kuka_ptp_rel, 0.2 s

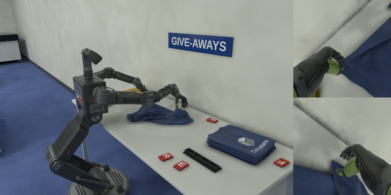R joints 77 14 -68 40 56 -57 21, 728 -157 53, -1 1 -100, 100 9 -1, 42, tips 15 19 124, 21 75 125, 4 75 125, -13 76 122, -28 78 109. L joints 91 37 -103 93 57 -61 71, 584 154 42, -4 -1 -100, -100 -4 4, 0, tips 16 -47 121, 21 -58 126, 5 -55 124, -12 -50 122, -28 -53 110. Torso joints 350. Base. Camera -425 -1683 828, 45 83 -34, 87 -49 -3

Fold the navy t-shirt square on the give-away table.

R: PTP_REL {A1 -0.95, A2 -1.20, A3 0.17, A4 -2.52, A5 -0.05, A6 1.56, A7 -1.11}
R: GRIP(41.3)
